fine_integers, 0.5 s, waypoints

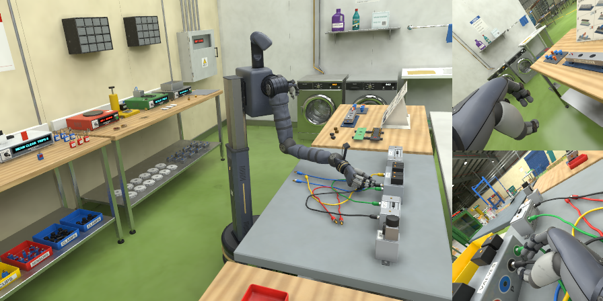R 280 -772 60, 66 -69 -31, -72 -69 0, 22, tips 15 28 124, 24 65 125, 6 65 125, -10 41 66, -21 39 61. L 489 409 243, 32 14 -94, -81 -47 -35, 33, tips 15 -23 124, 23 -71 125, 6 -70 126, -10 -40 66, -21 -39 59. Base. Camera -712 -2030 778, 24 91 -33, 96 -28 -8
28006,-77160,5962,20445,-8726,14882,2226,1479,2774,12435,2393,6485,12520,635,6514,12500,-994,4066,6637,-2115,3895,6113,48852,40871,24339,-24547,14175,-3070,3266,1500,-2277,12446,2347,-7054,12534,641,-7030,12565,-1001,-4018,6598,-2113,-3931,5947,0,0,0

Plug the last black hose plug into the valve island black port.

27503,-76946,5165,20461,-8672,14815,2220,1414,2780,12453,2418,6539,12534,717,6477,12496,-998,4067,6574,-2085,3925,6042,48933,40865,24364,-24539,14175,-3088,3314,1497,-2287,12446,2354,-7077,12542,643,-7025,12568,-1007,-4016,6596,-2161,-3940,5893,-3,0,-2
